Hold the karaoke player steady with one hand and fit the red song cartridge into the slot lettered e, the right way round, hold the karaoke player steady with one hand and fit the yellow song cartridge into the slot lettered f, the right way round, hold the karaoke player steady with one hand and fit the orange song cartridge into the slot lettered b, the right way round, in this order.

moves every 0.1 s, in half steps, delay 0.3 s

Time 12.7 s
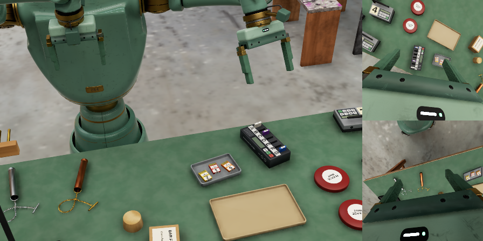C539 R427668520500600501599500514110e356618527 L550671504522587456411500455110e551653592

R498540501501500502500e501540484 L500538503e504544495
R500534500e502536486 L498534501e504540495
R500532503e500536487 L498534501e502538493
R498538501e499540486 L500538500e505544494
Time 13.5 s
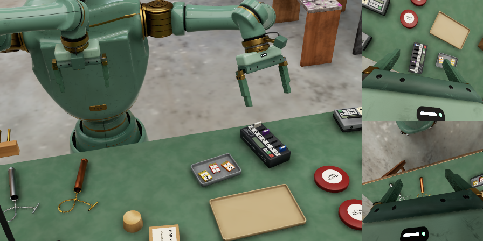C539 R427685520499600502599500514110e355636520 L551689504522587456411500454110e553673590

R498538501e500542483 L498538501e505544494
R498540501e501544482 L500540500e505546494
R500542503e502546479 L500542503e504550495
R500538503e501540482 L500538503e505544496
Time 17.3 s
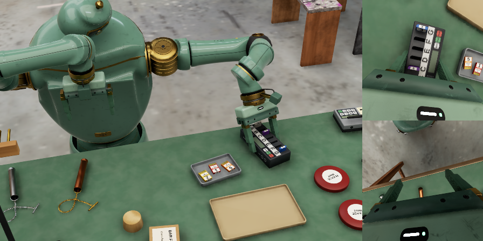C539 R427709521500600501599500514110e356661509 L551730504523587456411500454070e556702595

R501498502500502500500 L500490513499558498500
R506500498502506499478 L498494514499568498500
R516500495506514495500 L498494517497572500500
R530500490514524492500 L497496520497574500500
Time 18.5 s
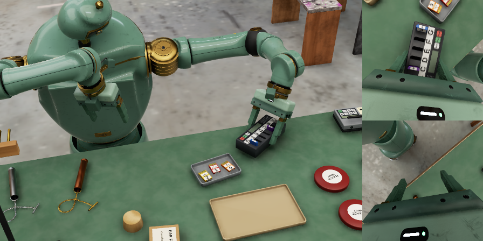C539 R443709515519596520594488469088e362671503 L547729513464587465430500572070e555700600

R559496476524548482500 L412498503502528499500
R559496476524548482500 L407496499500518500500
R558498474524546482500 L407496492500510500500
R555498477522542483500 L408496486e499508466
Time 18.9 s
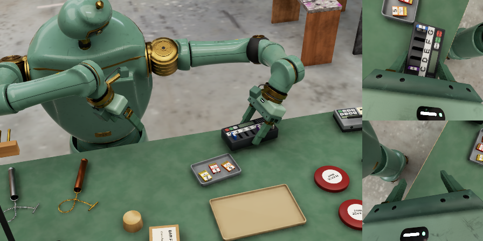C539 R456709510538588528576487436088e366680500 L537729515453586482465500594070e556703594

R553500478521540485500 L409496478e498508457
R552504479516536485500 L411496474498496501500
R545512487512524489500 L413498473500494503500
R536518498505512494500 L419498475500494503500
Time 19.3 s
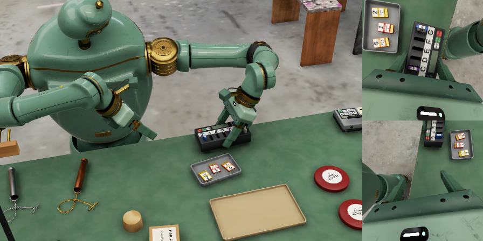C539 R469709504557578527549494413088e369688499 L518729513452587487473500596070e556706587

R524518502 L437500482500494500500
R515514504 L456504488
R507506502 L480504493
L494504499
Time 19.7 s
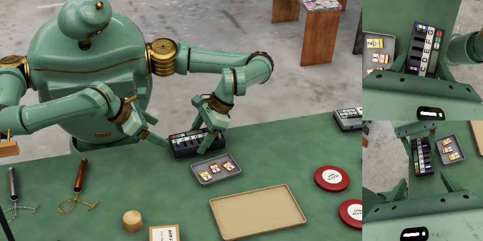C539 R479712501567571522532500405088e374693498 L499729508452586486471499596070e554709576

hold
hold
hold
hold
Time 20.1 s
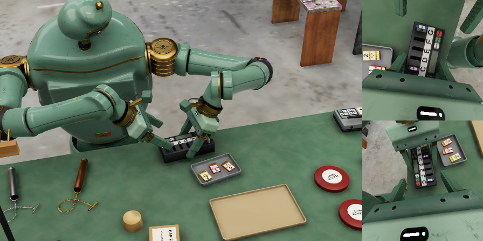C539 R481714501567571522531500405088e375695498 L494730506452587485469499595070e553710571

hold
R500496503
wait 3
L498500501498500501516
hold
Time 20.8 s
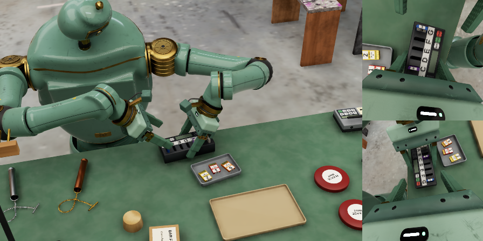C539 R481713502567571522531500405088e375694498 L494730506453587485469500595070e553710572

hold
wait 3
R498500501 L500498500
R498504501
R497514500500502500500 L498490501
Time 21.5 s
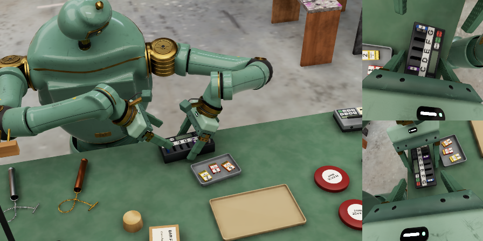C539 R481714502567571522531500405088e375695498 L494730506453587485469500595086e553710572

R499528498 L498474501
R497538500 L500454500500498500500
R497544500 L502436499503496498500
R497546500 L506436495509486496460
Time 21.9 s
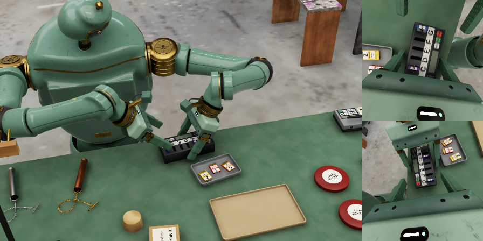C539 R480715502567571521531500405088e375695498 L494730506452586485469500595086e553710572

R498542501 L514454485518470491460
R500530503 L522476476528452487460
R500516500 L529490469537438483477
R500506500500500500460 L534496465542430479500
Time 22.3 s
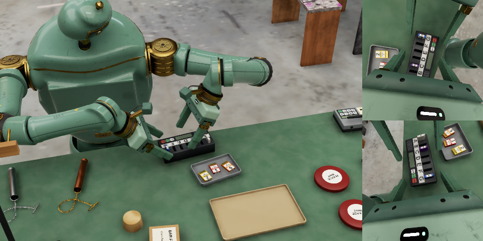C539 R480723501567571521531500405088e373701497 L494719505454587485466499594086e552706566

R498500501500500500460 L534498465543428478500
R498498501500500500460 L533498468542428479500
R500498500500500500490 L532498469542430479500e466444461
R500498500500500500490 L530498470542432479500e462428469
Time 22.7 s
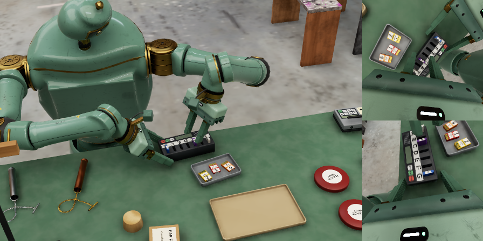C539 R480729501567571521531500405086e373704497 L501715498470595492427483567033e548699556

R498498501500500500490 L529496469541430477500e452422466
L529500471539432479500e448434464
Re500498500 L525508474533440481500e444448462
L520520480524456485500e459474471
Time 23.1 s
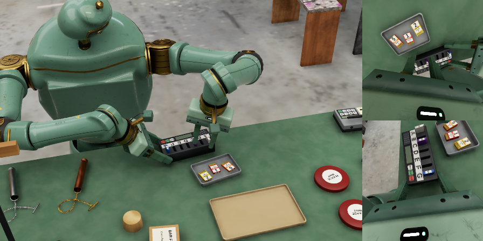C539 R480729501567571522531500405070e373704497 L508714491484598512403482515033e540687547

L512536489514476492500e486504481
L505540496505490496500e501516492
L502532499
L500518503
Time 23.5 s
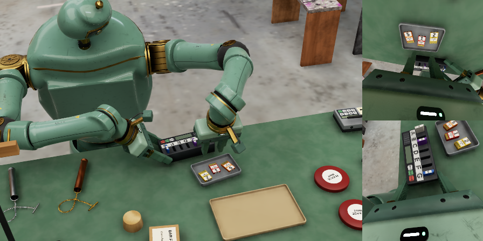C539 R480729501567571522531500405070e373703497 L513715486488595529404496472033e529676540

L500508503
hold
hold
hold
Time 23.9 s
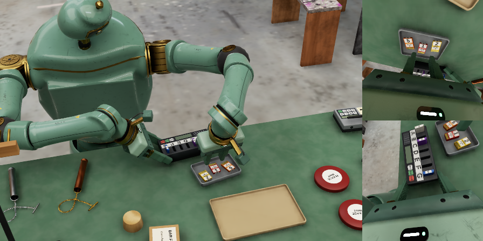C539 R480729501567571522531500405070e373703497 L514723485488594532406500465033e530679539

L500504500500500500491
L502512499
L504518499
L504522499
L503522500
